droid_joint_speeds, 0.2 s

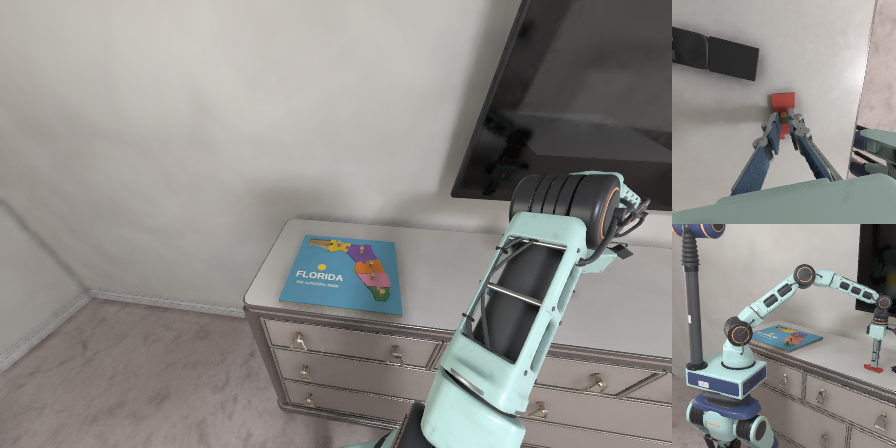R joints 46 47 -27 68 21 70 23, 326 -536 38, 0 0 -100, -99 10 0, 14. Torso joints 347. Base. Camera 7 121 563, 81 -13 -57, -15 -99 0

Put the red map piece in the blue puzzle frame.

[0.00, -0.04, -0.01, -0.05, -0.02, 0.08, 0.01, 1.00, 0.000, 0.000, 0.000, 0.00]
